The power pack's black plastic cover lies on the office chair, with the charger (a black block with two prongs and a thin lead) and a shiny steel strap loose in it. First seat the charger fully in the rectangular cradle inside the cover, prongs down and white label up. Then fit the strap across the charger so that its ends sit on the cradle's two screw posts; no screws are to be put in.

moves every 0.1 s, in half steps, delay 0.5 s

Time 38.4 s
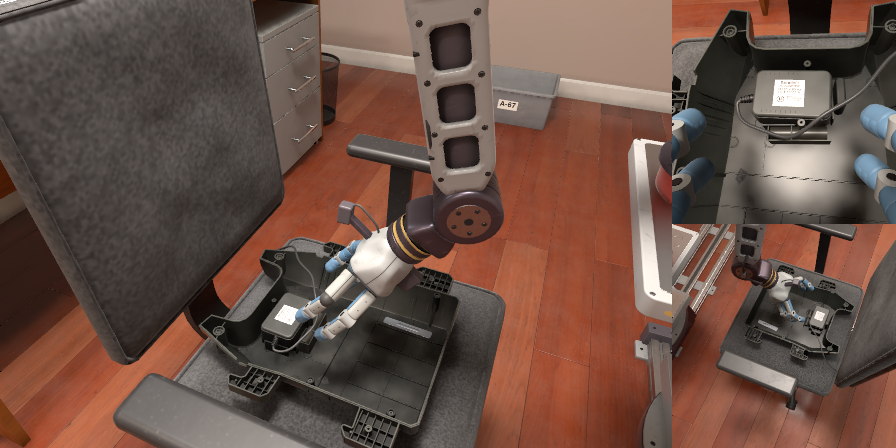C538 R498628372436576513533511594098t518443646i518557646m482557647r482443647e526487362

R465496565510516469500
R464498562511514471500
R465506559508510474500
R467516554506506480500
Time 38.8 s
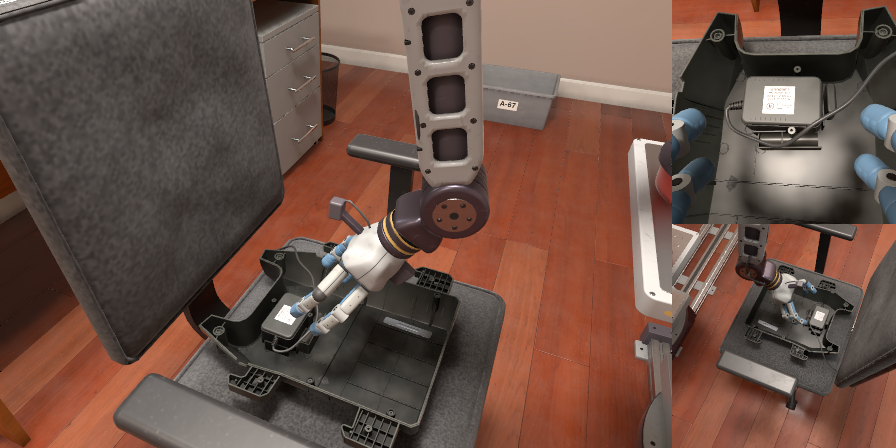C538 R496628376441579517536507593098t518443646i518557646m482557647r482443647e527484364

R479532538506506484500
R491538519507506486500
R500528504504504489500
R501510502
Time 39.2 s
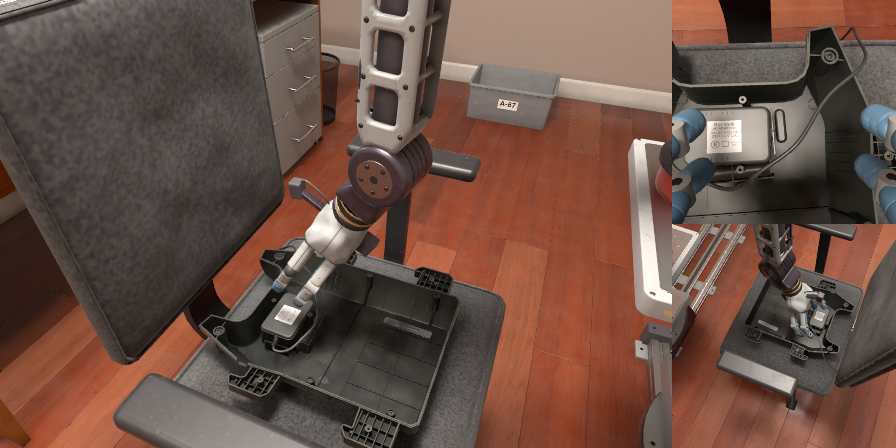C538 R490627390460587528545492589098t518443646i518557646m482557647r482443647e529479371

hold
R500500500
R502500499
R510500502
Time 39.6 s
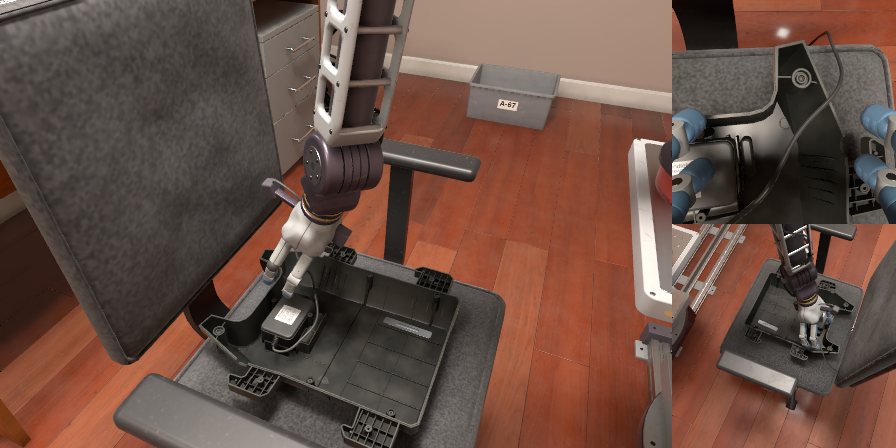C538 R486633398473590533547482586098t518443646i518557646m482557647r482443647e526485375

R521500504
R531500506
R536502508
R542502510
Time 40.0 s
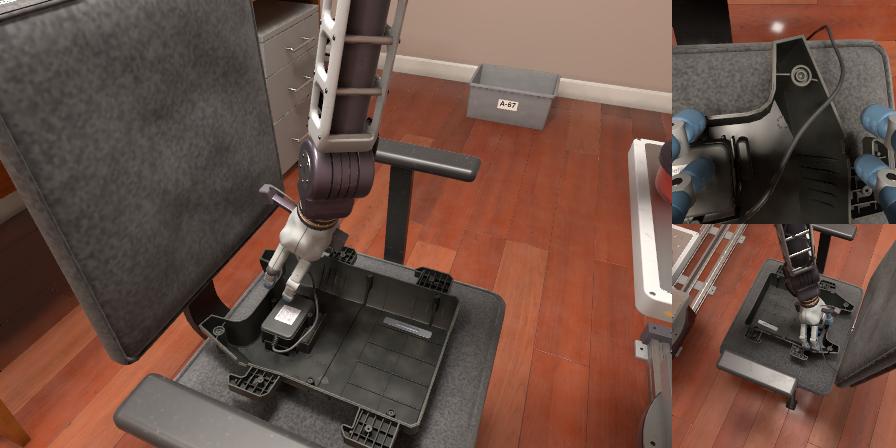C538 R486634398475591534547481586098t518443646i518557646m482557647r482443647e526486375

R545504508
R547508508
R546512506
R545512502
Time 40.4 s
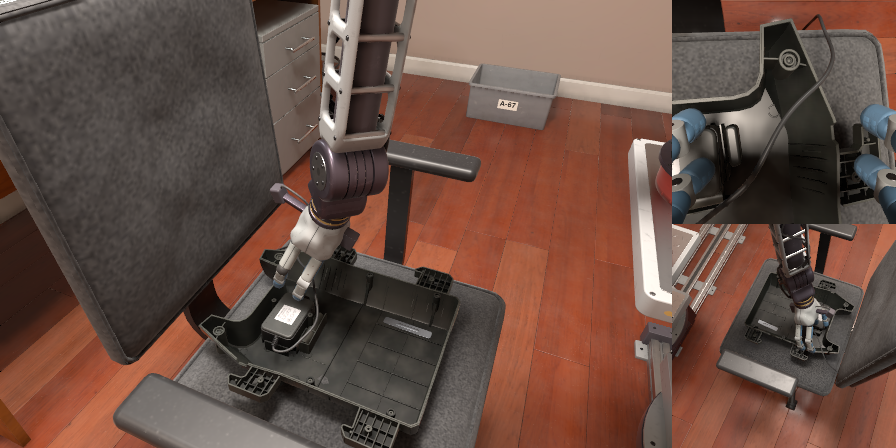C538 R491634399475591534547481586098t518443646i518557646m482557647r482443647e526485375

R544510500
R540508497
R538506496
R531504495r500502500
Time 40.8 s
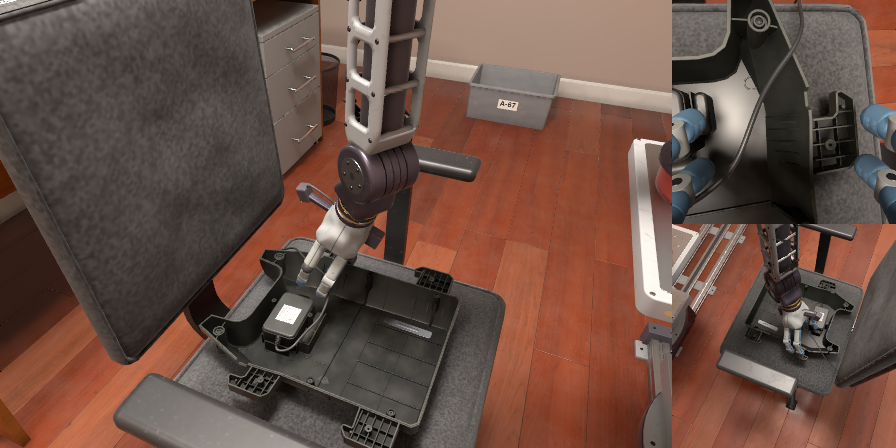C538 R500635400475591534547481586098t518443646i518557646m482557647r482443647e527485377

R524502496
R514502496
Rr500503500
hold
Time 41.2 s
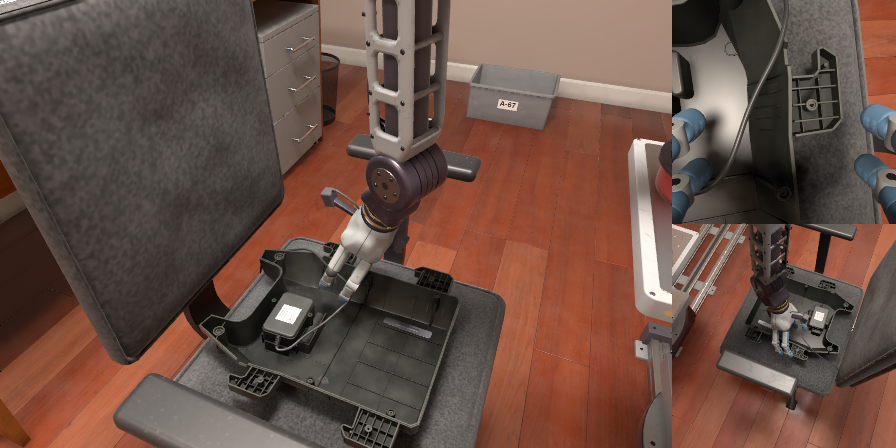C538 R508637400475591534548481586098t518443646i518557646m482557647r482442646e526486378

Rr500505501
hold
R495498502r500505501
R488498503r500505501
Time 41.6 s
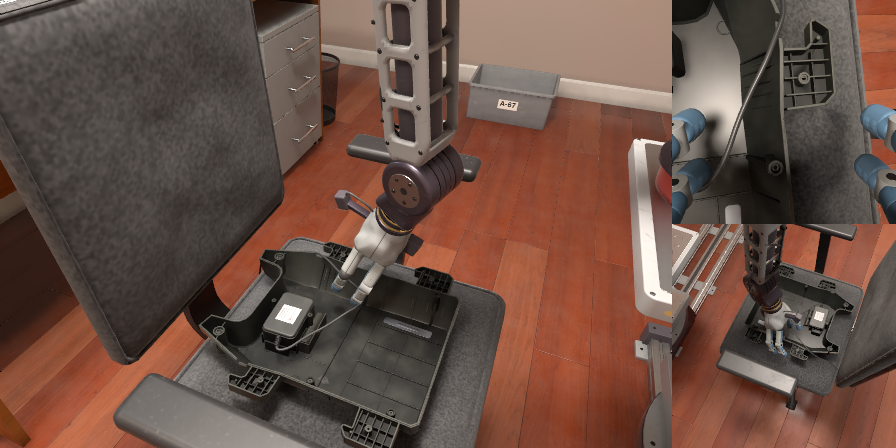C538 R513638399475591534548481586098t518443646i518557646m482557647r482441646e526487377

R481498502
R475496498
R472494497r500501500
R473492499r500498499
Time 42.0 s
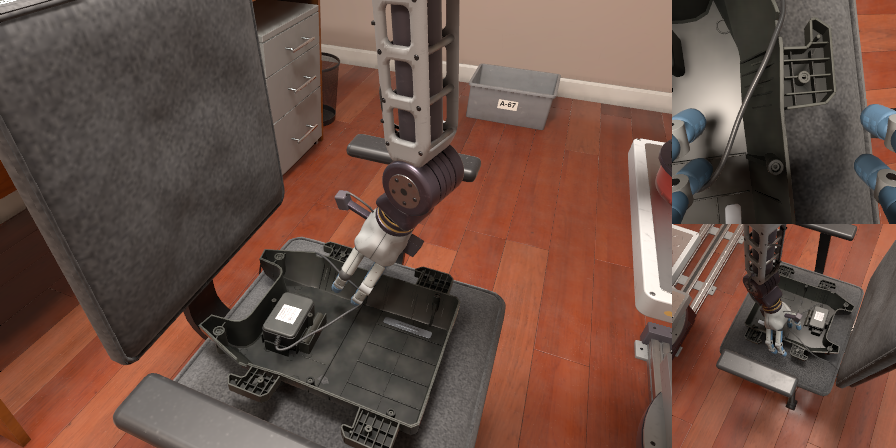C538 R513638399475591534548481586098t518443646i518557646m482557647r482442646e525487377

R477486497
R479480492501498502500r500497500
R484470483501498506500
R487464471499498512500
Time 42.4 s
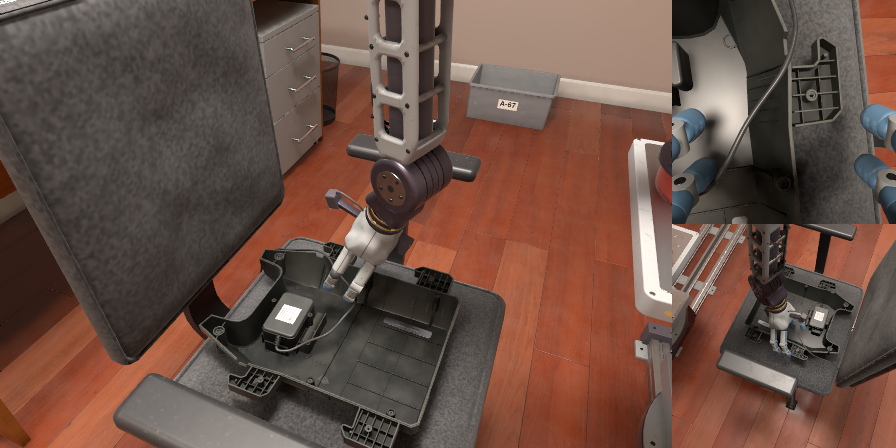C538 R509637399475591534548481586098t518443646i518557646m482557647r482446647e526486377

R492468453496494517500
R494480437494492522500
R496492427493492525500
R498500426493490525500
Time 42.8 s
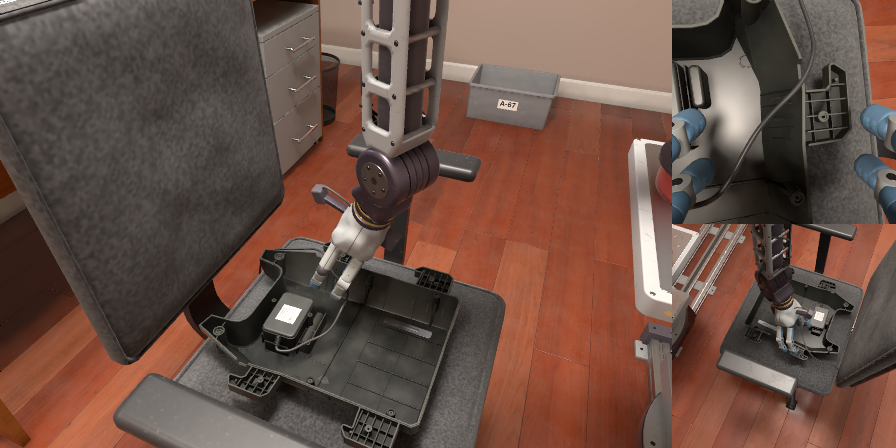C538 R504634398474590534547481586098t518443646i518557646m482557647r482443646e527484376

R499502433493490523500
R497500444494492520500
R499502468
R500502489
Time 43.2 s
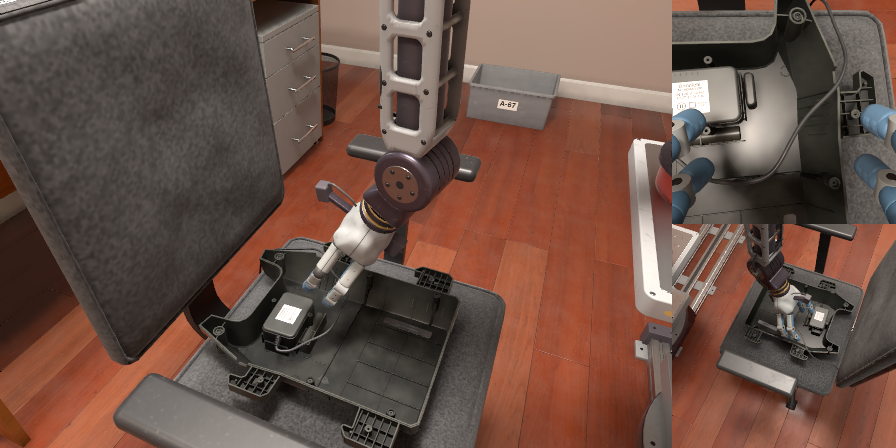C538 R502628389463588531546488588098t518443646i518557646m482557647r482443647e529479369

hold
hold
hold
hold
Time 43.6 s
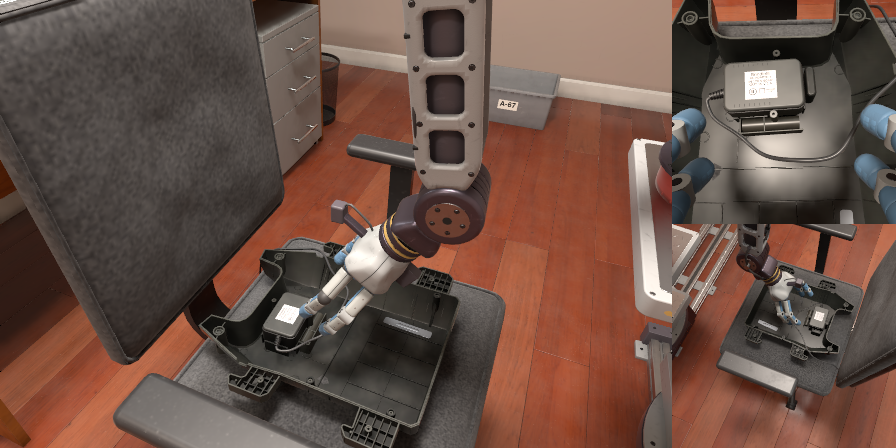C538 R501628374447581524541500591098t518443646i518557646m482557647r482443647e528483358

Rt500497501i500503501m500503500r500498500
Rt500492501i500508501m500508500r500492500
Rt500488501i500513501m500514500r500487500
Rt500487500i500513500m500514500r500486500
Rt500491499i500509499
hold
Rm500501500
hold
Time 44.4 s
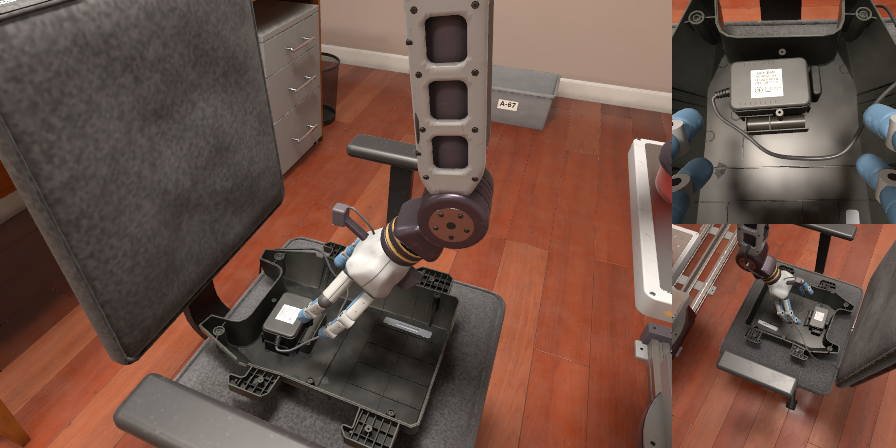C538 R501628374447581524541500591102t518441647i518559647m482558647r482442647e528483357

R502500499t500503500i500498500m500498500r500502500
R515504495498498495500t500507500i500494500m500495500r500505500
R529508492494496485500t500510500i500491500m500492500r500508500
R543514490490492476500t500510500i500490500m500490500r500510500
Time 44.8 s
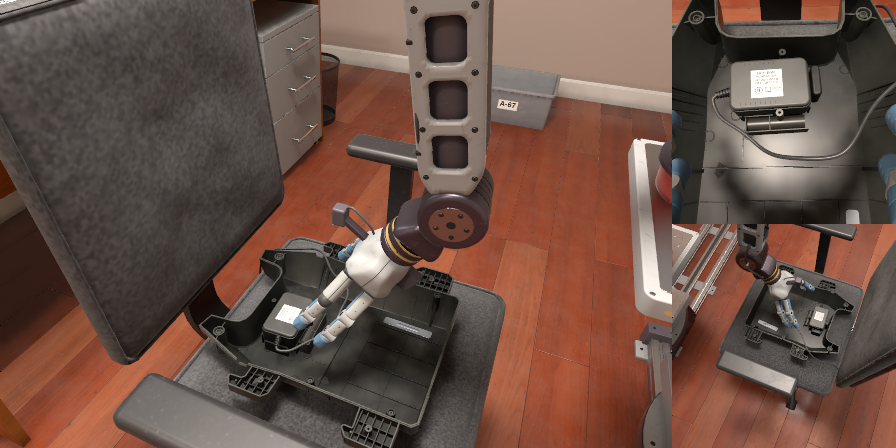C538 R501628374447581524541500591126t519427647i518573647m482574647r482426647e528483357

R554520489486490469500t500509500i500490500m500490499r500510499
R555528491487490464500t500507500i500490500m500490499r500510499
R550530493487492464500t500505500i500489500m500490500r500510500
R546532495484492463500t500505500i500489500m500490500r500511500
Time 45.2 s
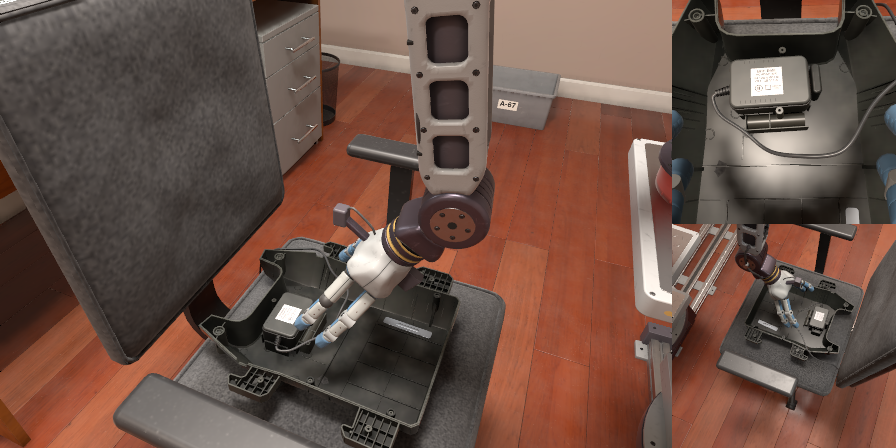C538 R502629373448582523541500591126t519429647i518571647m482571647r482429647e528483357

R545534498484492463500t500506500i500489500m500489500r500511500
R541536499487490464500t500507500i500495500m500496500r500505500
R539538500490492467500t500508500i500496500m500496500r500505500
R527540506493496479500t500505500i500499500m500499500r500501500
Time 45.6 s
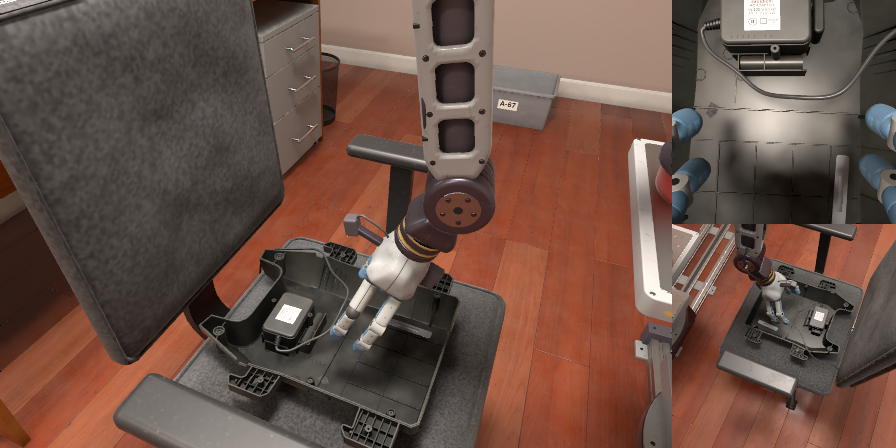C538 R511632371461591515536500593104t519440647i518560647m482560647r482440647e529481361

R517542510493498490500t500505500i500485499m500484499r500516499
R508528508t500497500i500499500m500499500r500501500
R502510504497500499500t500500499i500501500m500500499r500499500
Rt500503500i500499500m500499500r500501500
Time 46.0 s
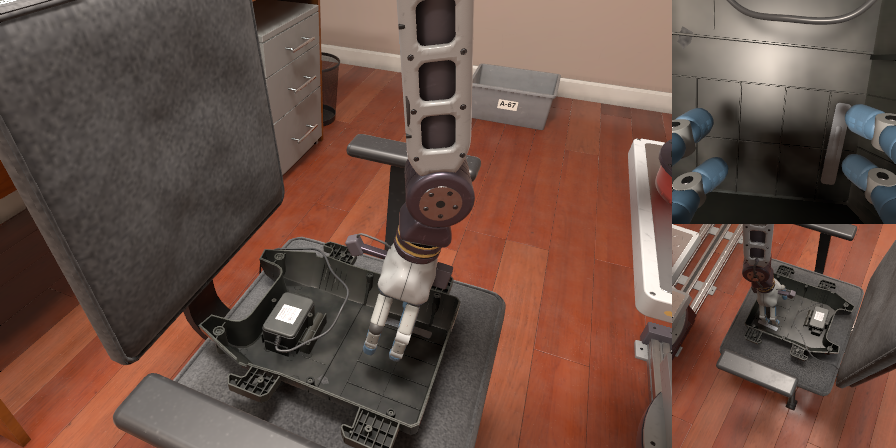C538 R523640370488599502529502596082t518449647i518546647m482547647r482453647e527484368

Rt500518498i500478496m500477496r500522496
Rt500501500i500502500m500501500r500498500
R501504497t500497500
R500506496499500498500
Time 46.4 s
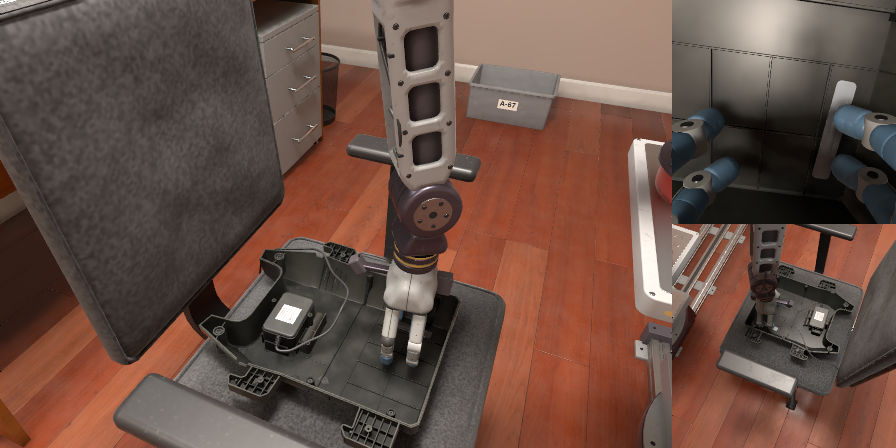C538 R527648371498600497527503596068t518454647i518538646m482539646r482462646e523491372

R501510497
R500510500m500503500
R500512500
R500500500
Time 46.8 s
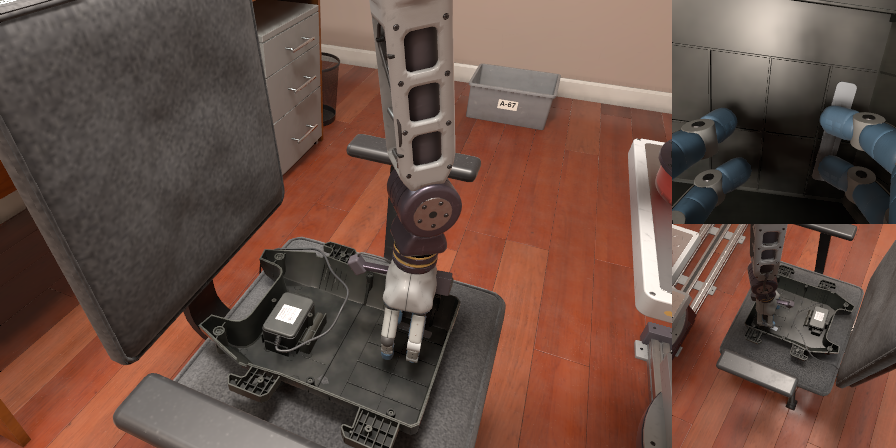C538 R527648371498600497527504596052t518463646i518531645m482531645r482469645e523491372

hold
hold
hold
hold
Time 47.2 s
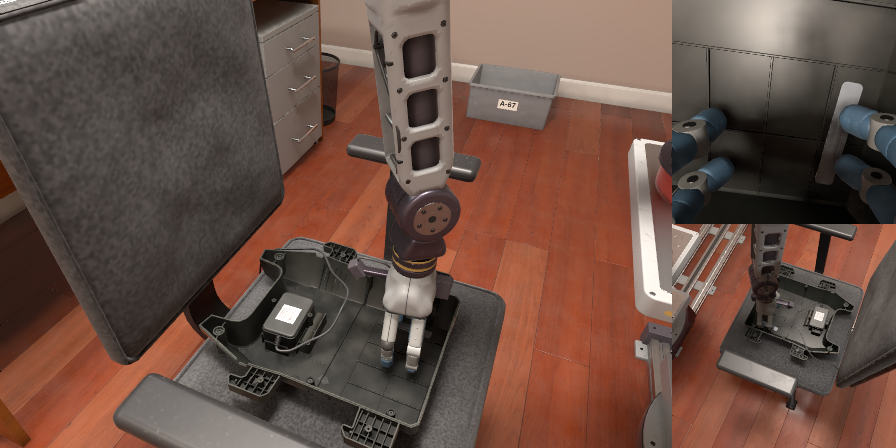C538 R527650371499600496527504596071t518456646i518543646m482543646r482456647e522493372

hold
R496500500500514500500
R489500500500526500500
R486502502500532500500
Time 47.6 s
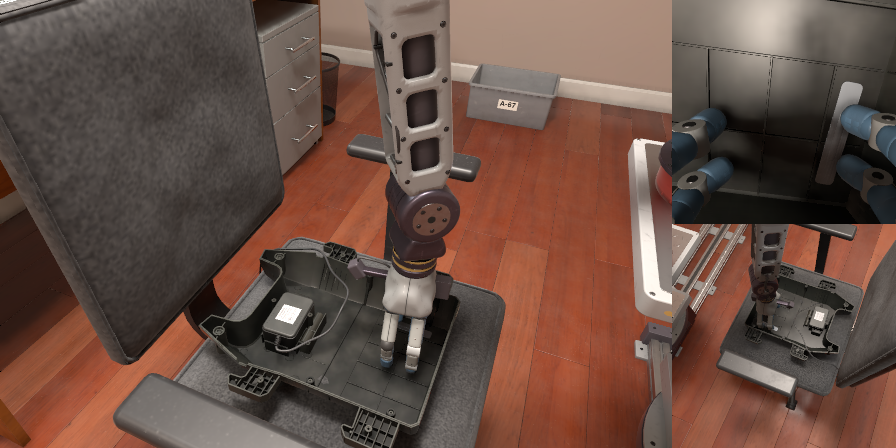C538 R527650371499600497527503596072t518456646i518544646m482544646r482456647e522493372

R486500504500534500500
R489500505503536503500
R491500504505534507500
R494500501502520504500
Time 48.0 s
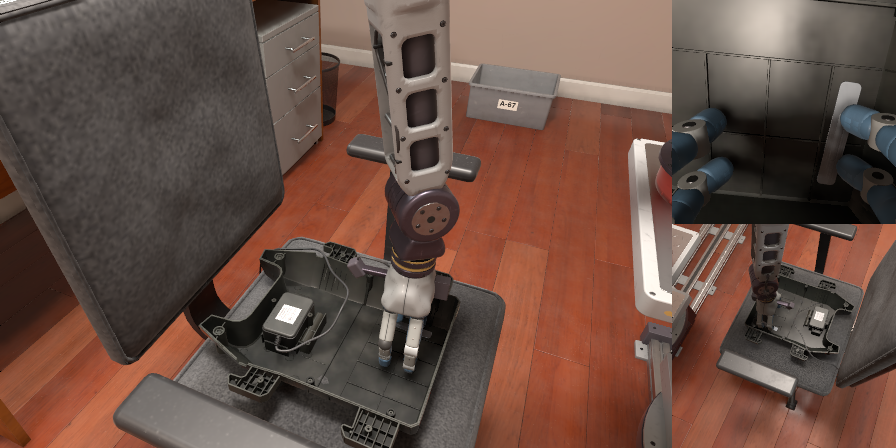C538 R527649371499600497531504595072t518456646i518544647m482544646r482456647e522493372

R497500497497504499500
R499500492496488495500
R501500488498480496500
R503500488499478498500m500499500
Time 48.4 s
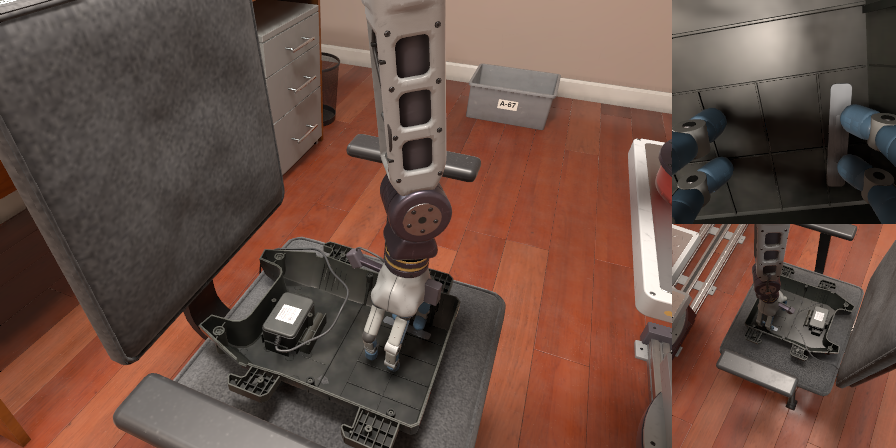C538 R524650371497600499555503583072t518456646i518544647m482545646r482456647e523493372

R503500488499480498500
R500500489499488498500
R497500488500492500500
R497500488500494500500
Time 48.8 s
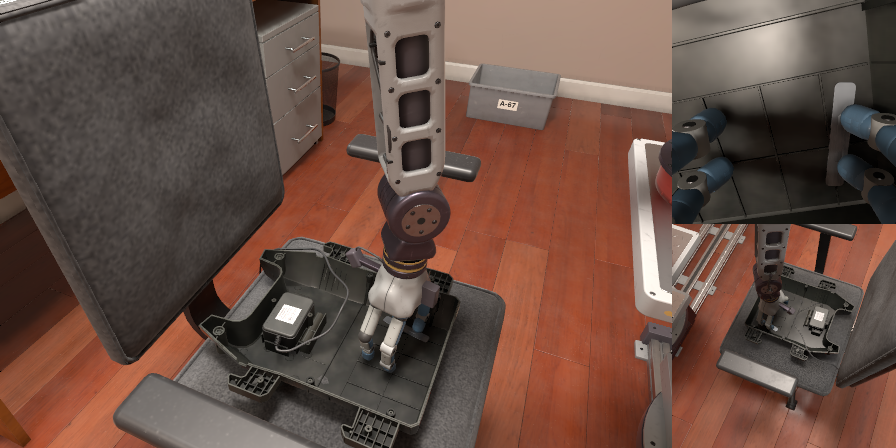C538 R523649370498600497556503583072t518456646i518544647m482545646r482456647e523493372

R498500486500494500500i500498500
R498502486498492501500
R497502488498492501500
R498502490
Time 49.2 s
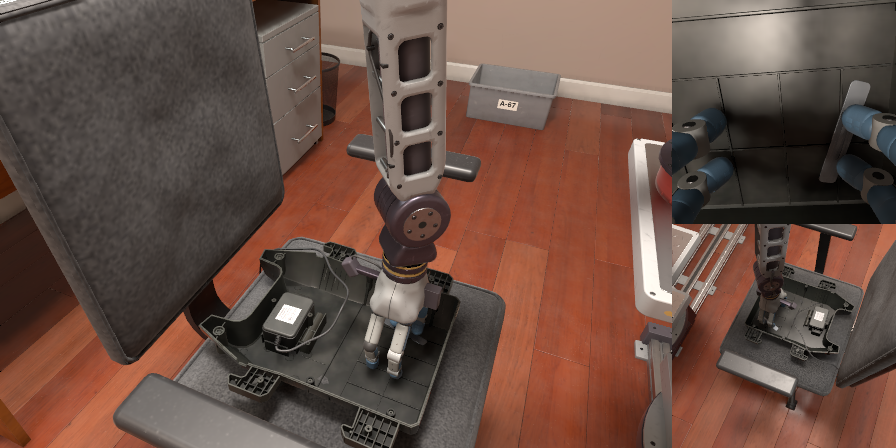C538 R523649368499600497546503589073t518456646i518545647m482544646r482456647e523492369

R499502492i500499500
hold
hold
hold
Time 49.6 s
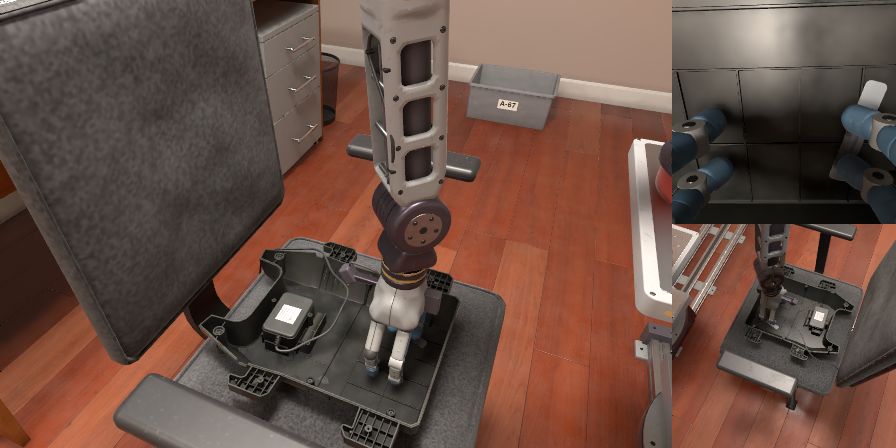C538 R523649365499600497541503591073t518456646i518545646m482544646r482456647e523492366

R499496503
R500494504500504500500
R500494509500510500500
R499496512500516500500
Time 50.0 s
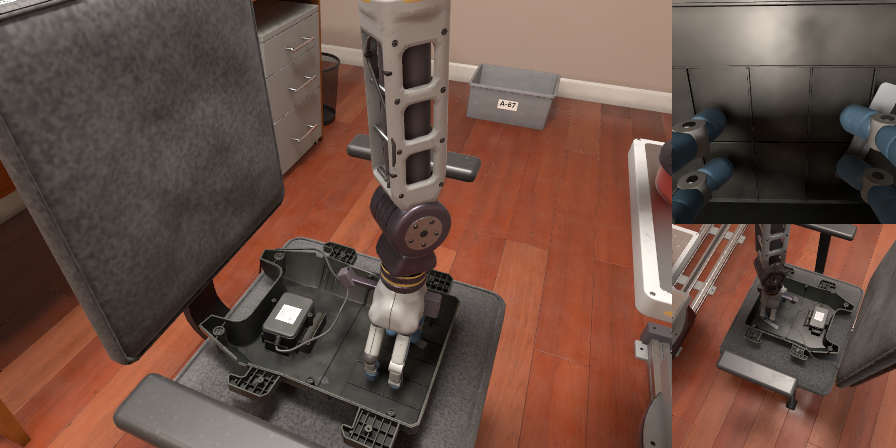C538 R523649364499600497540503592072t518456646i518544647m482544646r482456647e523493365

R498496516501518502500
R499498518501520502500
R502500523500526500500
R501500528500530500500
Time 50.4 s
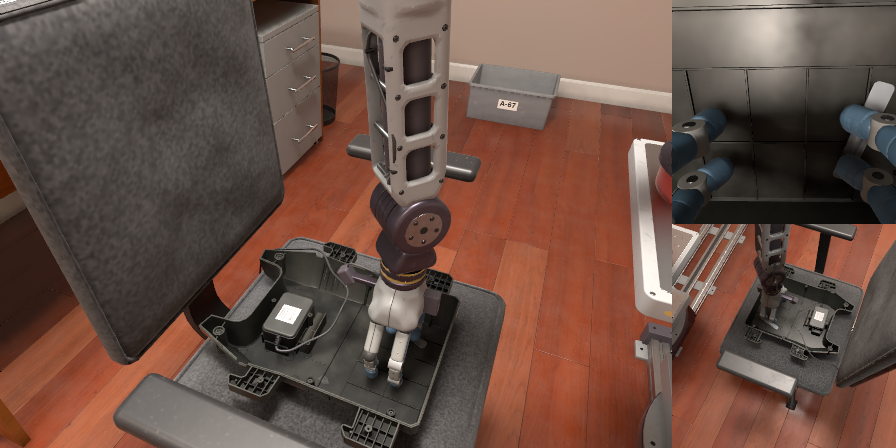C538 R523649365499600497542503591072t518456646i518544647m482544646r482456647e523492366

R499502522500528500500
R498506514500520500500
R498506505500510500500
hold
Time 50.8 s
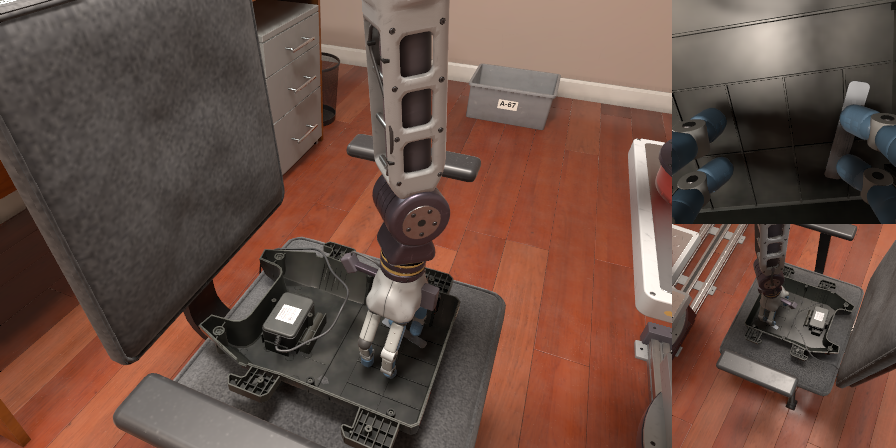C538 R522648368498600497554504584072t518456646i518544647m482544646r482456647e523491368

hold
hold
R500504500
R500508500
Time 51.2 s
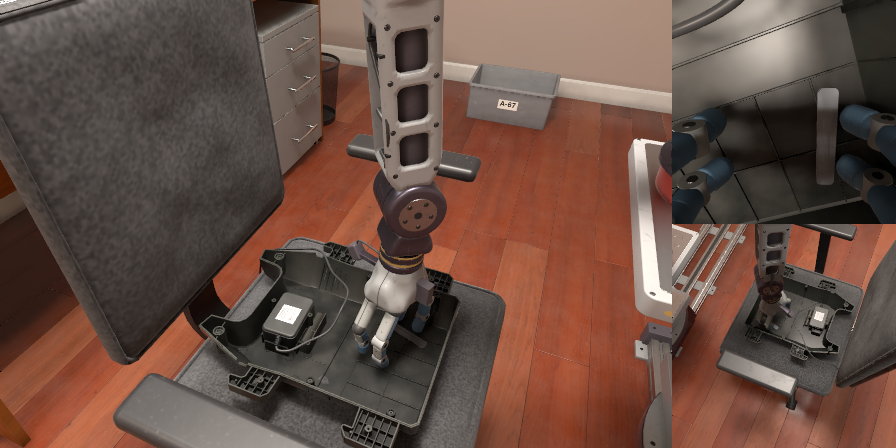C538 R522649372498600497568504574072t518456646i518544647m482544646r482456647e523492373

R500512500502500499500
hold
R500500500500500500500
hold
hold
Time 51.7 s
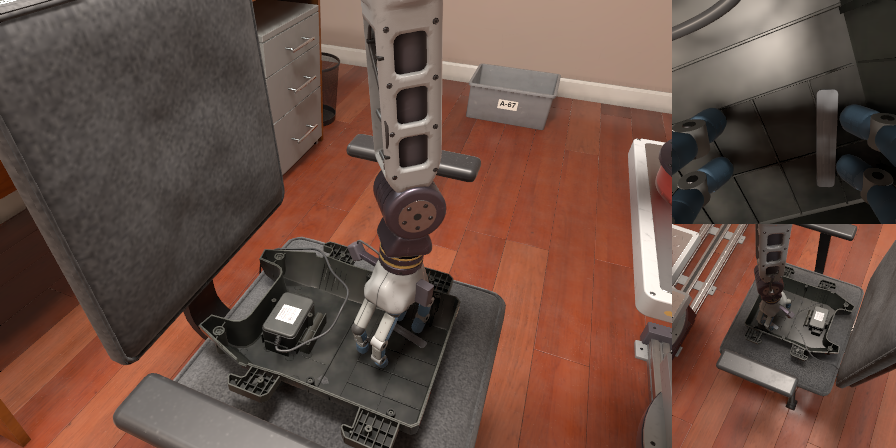C538 R522649372497600497568504573072t518456646i518544647m482544646r482456647e523492373

hold
hold
hold
R498500496497498499500
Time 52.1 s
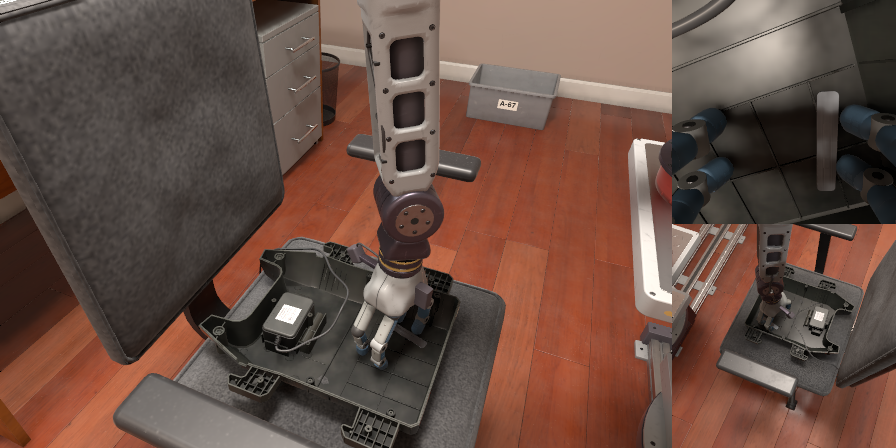C538 R522650372498600498568503573072t518456646i518544646m482544646r482456647e522493373

R497498493
R495498493497498497500
R496500495496500495500
R497500497496502495500
R497500497497504497500
R496500495500506500500
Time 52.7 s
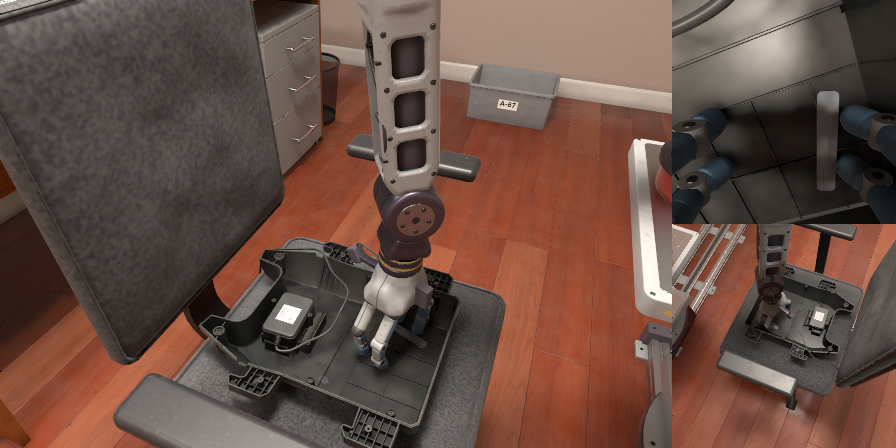C538 R522650372498600497568503574072t518456646i518544646m482544646r482456647e522493373

R496500495503508501500
R495502493503510503500
R494502496504514505500m500499501
R495502498504514505500
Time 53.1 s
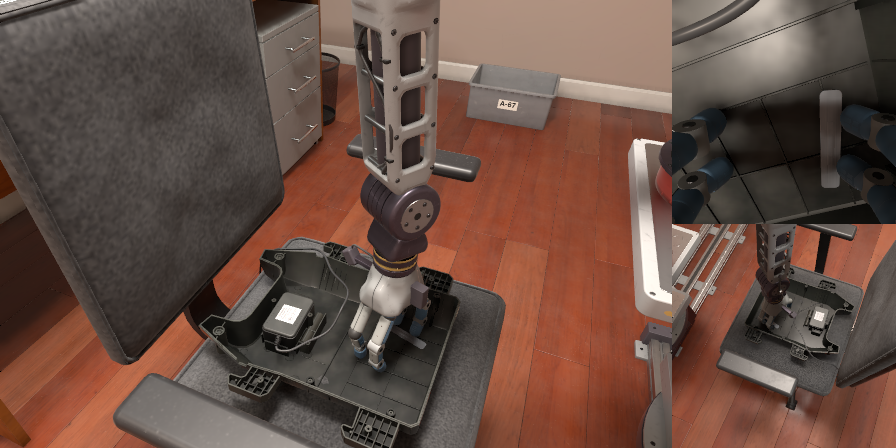C538 R521650371500600495568504574072t518456646i518544646m482544646r482456647e522493373

R496500500504514505500
R496502500502514504500
R495502498501512502500m500497500
R497502499501508502500m500496500
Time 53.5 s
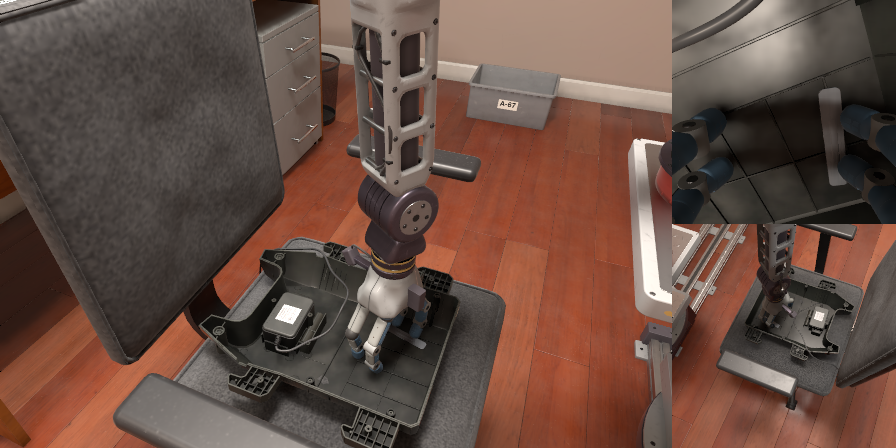C538 R520650370500600496571503570072t518456646i518544646m482545646r482456647e522493372

Rm500495500
Rm500495500
Rm500495500
hold
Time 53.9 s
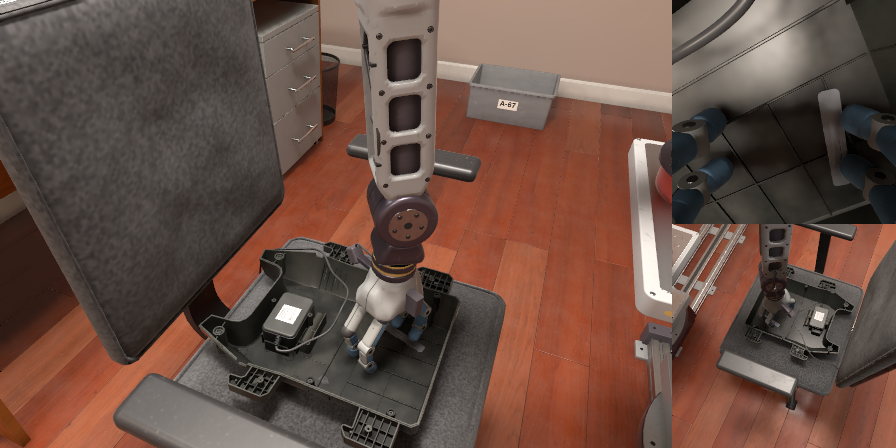C538 R519650370497600499578503563072t518456646i518544646m482546647r482456647e522493370

R499496498m500494500
R499492498t500502498i500498498m500498500r500502498
R500492500500498500500t500505493i500495493m500501500r500505493
R503494501t500509489i500492489m500503500r500508489
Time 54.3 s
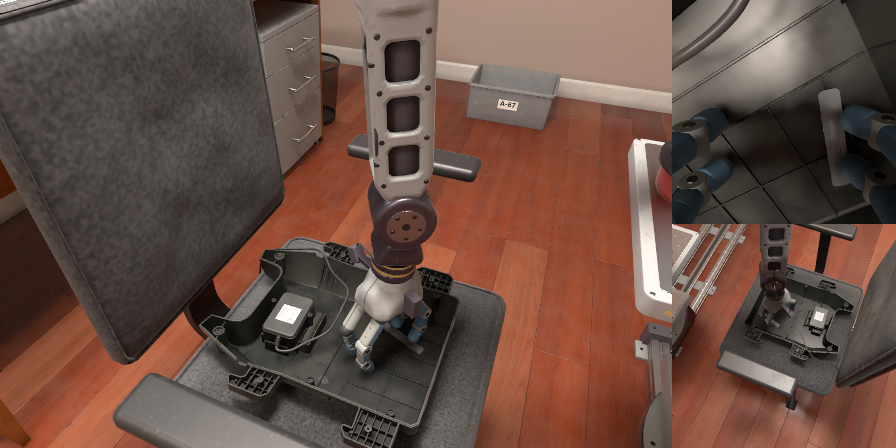C538 R519650370497600499580503559072t518456646i518544646m482546647r482456647e522493369

R505494502500496500500t500510486i500491486m500503500r500509486
R507492501t500510490i500490490r500510490
R508494503499494498500t500507495i500490495r500510495
R511498504499492498500i500489499r500510499
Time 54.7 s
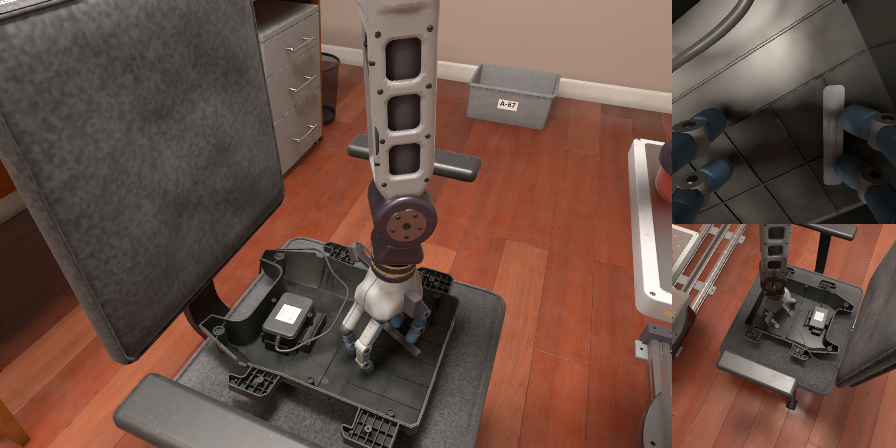C538 R519649369496600499580503559072t518456646i518544646m482542647r482456647e523492369

R513500505499490498500i500489500r500511500
R516498506502488499500t500501500i500495500r500505500
R518498505502488499500t500502500i500495500r500505500
R518500505501488497500t500504500i500496500r500504500
